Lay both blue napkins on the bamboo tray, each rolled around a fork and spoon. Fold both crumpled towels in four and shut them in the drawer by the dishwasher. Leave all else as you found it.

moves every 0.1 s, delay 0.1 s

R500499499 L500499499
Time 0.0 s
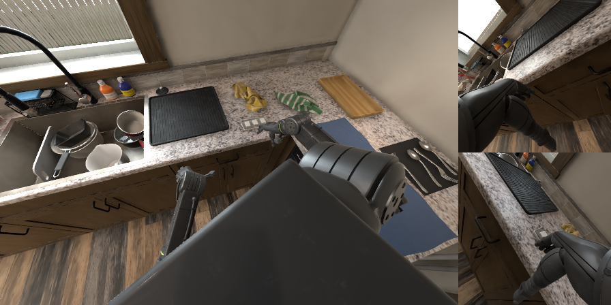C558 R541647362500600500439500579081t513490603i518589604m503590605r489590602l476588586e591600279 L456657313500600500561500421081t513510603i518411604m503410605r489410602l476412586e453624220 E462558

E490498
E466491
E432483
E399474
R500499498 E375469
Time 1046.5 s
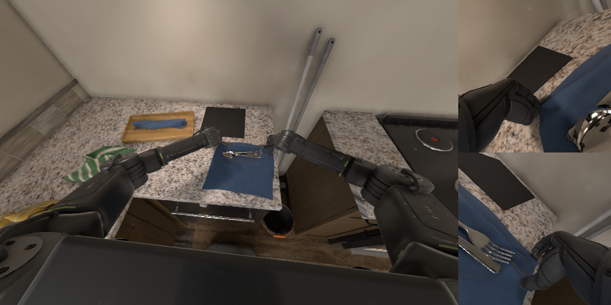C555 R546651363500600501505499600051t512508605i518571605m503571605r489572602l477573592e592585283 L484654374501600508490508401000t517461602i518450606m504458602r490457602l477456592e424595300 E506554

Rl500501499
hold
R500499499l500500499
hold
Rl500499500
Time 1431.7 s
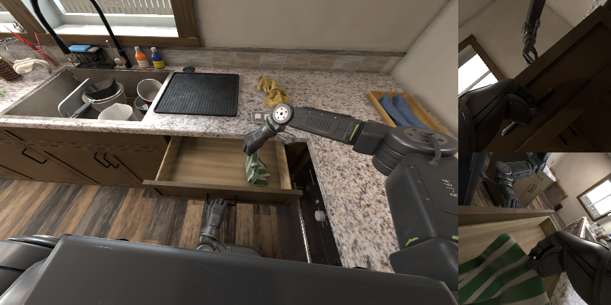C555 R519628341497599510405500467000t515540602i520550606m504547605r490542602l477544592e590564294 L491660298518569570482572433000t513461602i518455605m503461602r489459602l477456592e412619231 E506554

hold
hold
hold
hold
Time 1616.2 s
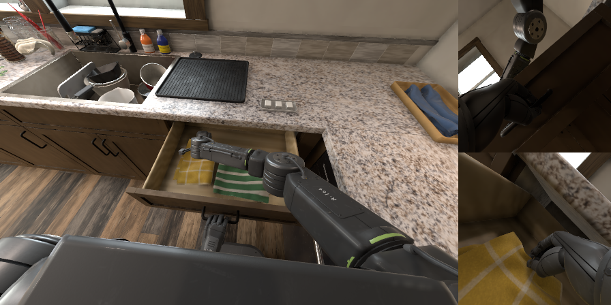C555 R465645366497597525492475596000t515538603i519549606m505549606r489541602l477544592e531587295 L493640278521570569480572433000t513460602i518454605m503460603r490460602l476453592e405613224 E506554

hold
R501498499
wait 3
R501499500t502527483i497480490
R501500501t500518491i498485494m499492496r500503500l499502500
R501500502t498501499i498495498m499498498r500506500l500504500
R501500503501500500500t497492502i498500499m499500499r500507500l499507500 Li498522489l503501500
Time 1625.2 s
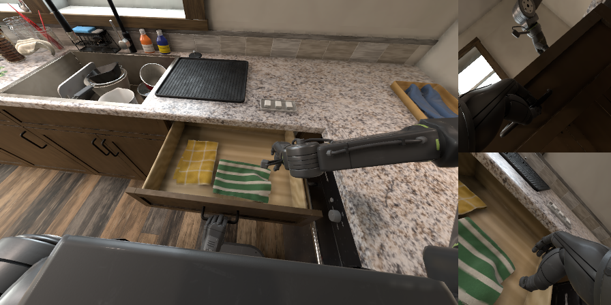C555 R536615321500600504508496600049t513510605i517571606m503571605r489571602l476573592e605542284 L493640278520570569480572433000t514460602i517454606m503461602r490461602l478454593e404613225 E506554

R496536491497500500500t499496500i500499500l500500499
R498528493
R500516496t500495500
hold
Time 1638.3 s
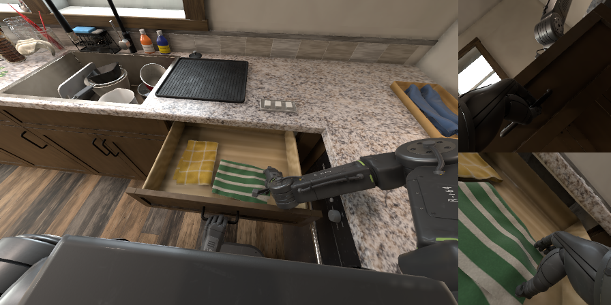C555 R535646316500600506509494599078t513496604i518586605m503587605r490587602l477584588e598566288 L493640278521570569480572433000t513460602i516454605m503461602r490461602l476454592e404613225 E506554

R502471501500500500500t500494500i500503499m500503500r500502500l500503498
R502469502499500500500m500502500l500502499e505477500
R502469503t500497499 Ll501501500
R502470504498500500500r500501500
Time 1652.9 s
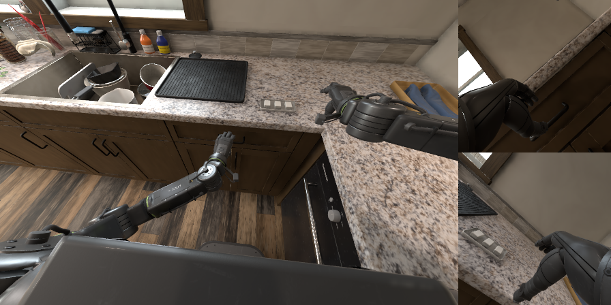C555 R570576349508585551514448584081t513490603i518589604m503590605r490590602l477588586e621540257 L498624349521570568479571433041t512488604i518434605m503434605r489433602l476432592e416616269 E506554

L489483484t500502500i500498500m500498500r500498500l500499500
L485484485t500507500i500494500m500493500r500494500l501495499
L481485486t500502500i500499500m500499500r500499500l501499500
L477485488500499499500t500507500i500493500m500493500r500493500l501495498
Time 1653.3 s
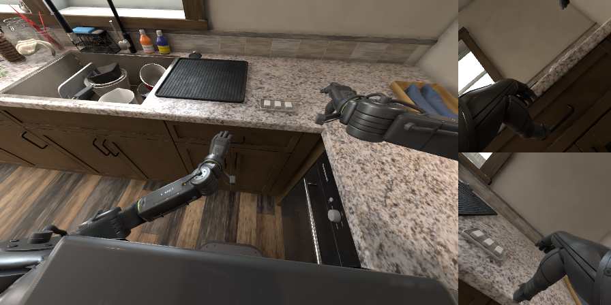C555 R570576349508585551514448584081t513490603i518589604m503590605r490590602l477588586e620540258 L495618343521570568479572433052t513493604i518428605m503428605r489428602l476426592e412615267 E506554

L473486489t500502500i500498500m500499500r500498500l500499500
L469486490500498500500t500507500i500493500m500493500r500493500l500495498e472485493
L468488491t500502500i500498500m500498500r500498500l499497499e469482493
L468489493t500507500i500493500m500493500r500493500l499494497e471481493
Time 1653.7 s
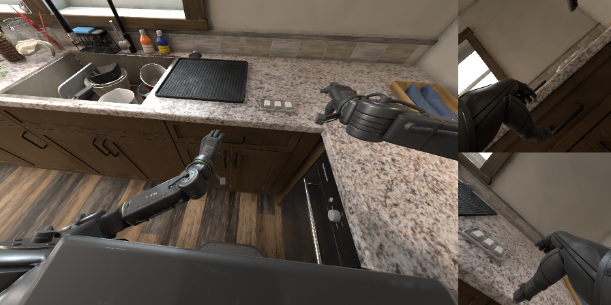C555 R570576349508585551514448584081t513490603i518589604m503590605r490590602l477588586e621540258 L487614340521570568480572433063t513498604i518423605m503423605r489423602l477423591e404611264 E506554

L471491494500499500500t500502500i500498500m500498500r500498500l500498499e474482492
L476493496t500507500i500496500m500493500r500493500l500494497e479484493
L483495497500499500500t500507499i500493499m500492500r500493500l500492496e485488495
L490497498l500494497
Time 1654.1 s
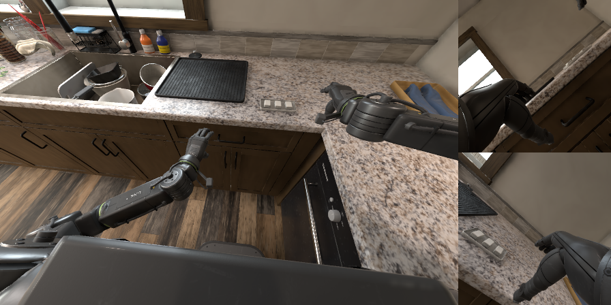C555 R570576349508585551514448584081t513490603i518589604m503590605r490590602l477588586e621540258 L477610338520570569481571433074t512504604i518418605m503418606r489417603l477419589e394605261 E506554

Lr500496499l499496498
hold
hold
E497499
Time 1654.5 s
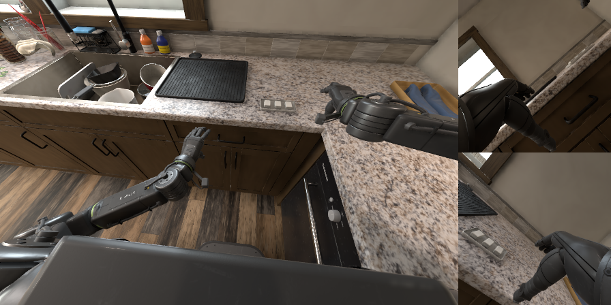C555 R570576349508585551514448584081t513490603i518589604m503590605r490590602l477588586e621540258 L474610337519570569481571433081t512510603i518411604m503410606r489410602l476412586e392603260 E506554

E480493
E451483
E415470
E386460
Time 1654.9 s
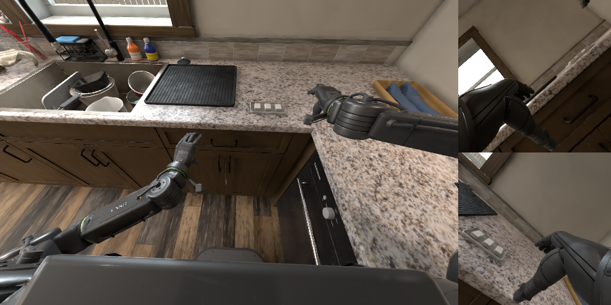C553 R558577356503585552505448585081t513490603i518589604m503590605r490590602l477588586e617540270 L464610334512570570488571431081t512510603i518411604m503410606r489410602l476412586e390604249 E500552

E369454
L500499499 E369454
E385459
E416470
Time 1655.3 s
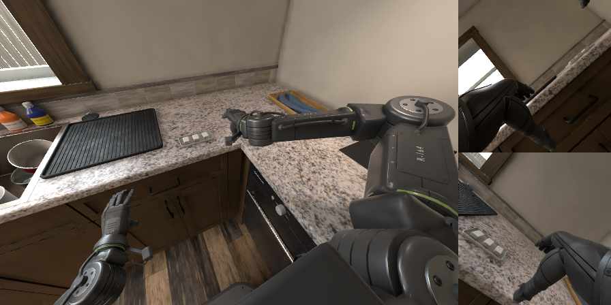C542 R488581367477585546462448577081t513490603i518589604m503590605r490590602l477588586e582544322 L417614302476570567524571434081t512510603i518411604m503410606r489410602l476412586e395608191 E470542

hold
hold
hold
hold
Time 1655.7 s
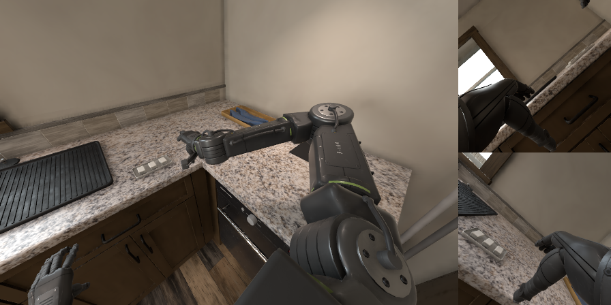C537 R457582361467585540446448566081t513490603i518589604m503590605r490590602l477588586e559546338 L403616282461570560538571441081t512510603i518411604m503410606r489410602l476412586e406609169 E457537

hold
hold
hold
hold
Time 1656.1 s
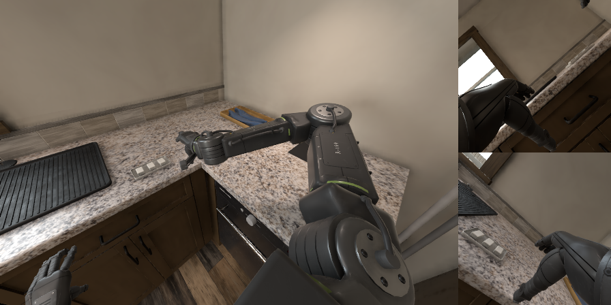C537 R457582361467585540446448566081t513490603i518589604m503590605r490590602l477588586e559546338 L402616281461570560538571441081t512510603i518411604m503410606r489410602l476412586e406609169 E457537

hold
hold
hold
hold
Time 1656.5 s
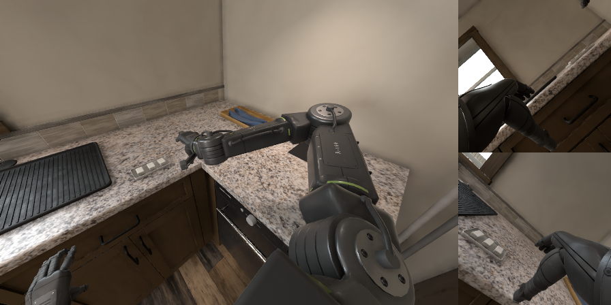C537 R457582361467585540446448566081t513490603i518589604m503590605r490590602l477588586e559546338 L402616281461570560538571441081t512510603i518411604m503410606r489410602l476412586e406609169 E457537

done
